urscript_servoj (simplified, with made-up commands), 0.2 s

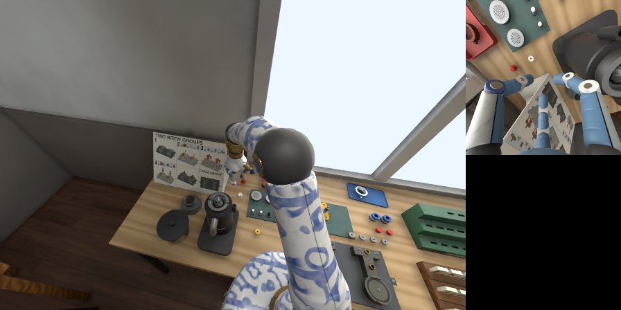R joints -40 34 -10 94 7 53 -95, 475 266 223, 0 -1 -100, -54 84 -1, 38, tips 0 -27 146, 23 13 146, -23 13 147. Torso joints 579. Base. Camera 19 170 845, 68 16 -72, 23 -97 0
servoj([-0.7064, 0.5862, -0.1820, 1.6404, 0.1140, 0.9322, -1.6507])
rq_move(187)
set_thumb([0.000, -0.027, 0.146])
set_index([0.023, 0.013, 0.146])
set_middle([-0.023, 0.013, 0.147])
set_torso([0.579])
set_base([0.000, 0.000, 0.0000])

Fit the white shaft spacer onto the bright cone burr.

servoj([-0.6479, 0.7040, -0.1630, 1.6021, 0.1251, 0.8425, -1.8532])
rq_move(188)
set_index([0.024, 0.013, 0.146])
set_middle([-0.024, 0.014, 0.146])
set_base([0.000, 0.000, -0.0003])
